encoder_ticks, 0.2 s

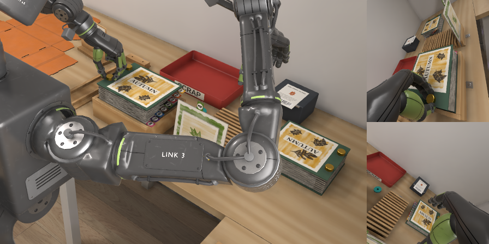R joints 116 70 -75 103 88 -95 33, 448 -355 1105, 0 1 -100, 100 -1 0, 96, tips 15 -12 123, 21 106 124, 4 106 125, -13 107 122, -28 104 102. L joints 109 48 -104 120 88 -49 22, 424 79 913, 1 0 -100, -59 81 -1, 13, tips 14 -33 124, 24 -62 125, 7 -60 125, -9 -41 58, -21 -40 53. Torso joints 304. Base. Camera -381 -715 1632, 66 43 -62, 59 -80 7
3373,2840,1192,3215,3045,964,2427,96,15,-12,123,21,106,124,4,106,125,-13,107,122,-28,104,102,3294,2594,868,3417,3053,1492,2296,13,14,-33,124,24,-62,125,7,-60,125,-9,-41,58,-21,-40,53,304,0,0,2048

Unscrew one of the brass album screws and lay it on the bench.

3374,2840,1192,3214,3045,963,2426,96,15,-12,123,21,106,124,4,106,125,-13,107,122,-28,104,102,3350,2554,819,3476,2885,1423,2678,0,17,-47,120,22,-55,124,6,-56,123,-10,-42,57,-21,-41,51,304,0,0,2048
